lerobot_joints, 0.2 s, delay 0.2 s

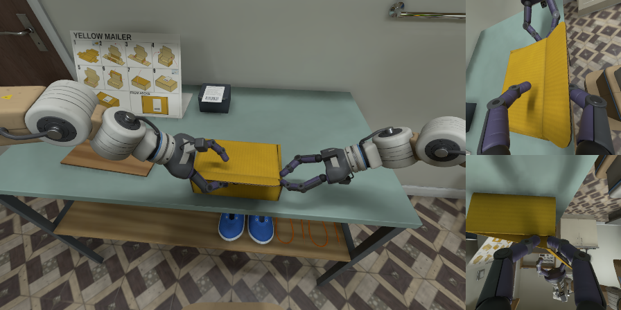R joints 85 52 -104 100 -25 24 -29, 425 -135 88, 10 82 -56, -99 11 -1, 11, tips 0 -13 145, 0 14 146. L joints 95 35 -100 114 -34 -6 156, 416 22 133, 24 -69 -68, -94 3 -35, 46, tips 0 34 147, 0 -29 147. Torso joints 451. Base. Head 0 47. Camera 104 -1 519, 68 0 -73, 0 -100 0
{"right_j1.pos": 85.0, "right_j2.pos": 52.4, "right_j3.pos": -103.5, "right_j4.pos": 100.1, "right_j5.pos": -24.6, "right_j6.pos": 24.2, "right_j7.pos": -29.4, "right_grip.pos": 8, "right_thumb_x.pos": 0.0, "right_thumb_y.pos": -13.4, "right_thumb_z.pos": 145.5, "right_index_x.pos": 0.0, "right_index_y.pos": 13.8, "right_index_z.pos": 146.1, "left_j1.pos": 95.2, "left_j2.pos": 34.7, "left_j3.pos": -100.3, "left_j4.pos": 113.7, "left_j5.pos": -34.2, "left_j6.pos": -6.2, "left_j7.pos": 155.6, "left_grip.pos": 37, "left_thumb_x.pos": 0.0, "left_thumb_y.pos": 34.3, "left_thumb_z.pos": 146.5, "left_index_x.pos": 0.0, "left_index_y.pos": -28.5, "left_index_z.pos": 146.5, "t1.pos": 450.6, "forward.pos": 0.0, "left.pos": 0.0, "turn_left.pos": 0.0, "pan.pos": 0.0, "tilt.pos": 47.1}

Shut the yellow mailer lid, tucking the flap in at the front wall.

{"right_j1.pos": 84.9, "right_j2.pos": 52.5, "right_j3.pos": -103.3, "right_j4.pos": 100.3, "right_j5.pos": -24.7, "right_j6.pos": 24.1, "right_j7.pos": -29.4, "right_grip.pos": 19, "right_thumb_x.pos": 0.0, "right_thumb_y.pos": -20.8, "right_thumb_z.pos": 148.2, "right_index_x.pos": 0.0, "right_index_y.pos": 18.6, "right_index_z.pos": 147.9, "left_j1.pos": 95.3, "left_j2.pos": 34.8, "left_j3.pos": -100.2, "left_j4.pos": 113.9, "left_j5.pos": -34.3, "left_j6.pos": -6.3, "left_j7.pos": 155.8, "left_grip.pos": 34, "left_thumb_x.pos": 0.0, "left_thumb_y.pos": 30.0, "left_thumb_z.pos": 145.6, "left_index_x.pos": 0.0, "left_index_y.pos": -28.7, "left_index_z.pos": 146.8, "t1.pos": 450.3, "forward.pos": 0.0, "left.pos": 0.0, "turn_left.pos": 0.0, "pan.pos": 0.0, "tilt.pos": 47.1}
